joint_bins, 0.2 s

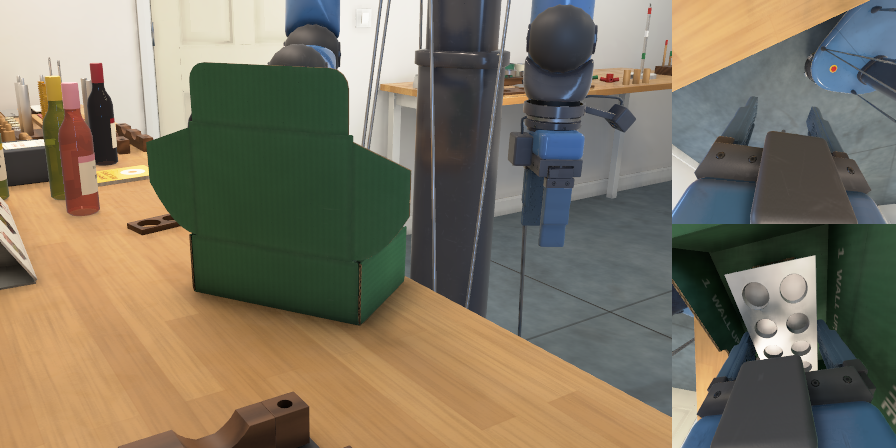R joints -26 12 84 0 -96 -66, 469 -27 62, 0 0 -100, 100 3 0, 86. L joints 10 -6 114 0 -108 -73, 386 269 110, 0 0 -100, -89 -45 0, 72. Torso joints 771. Base. Camera 1227 413 371, -85 -43 -30, -46 89 0

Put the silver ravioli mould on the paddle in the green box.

128 129 111 128 144 128 206 128 128 128 128 128 128 195 128 128 128 128
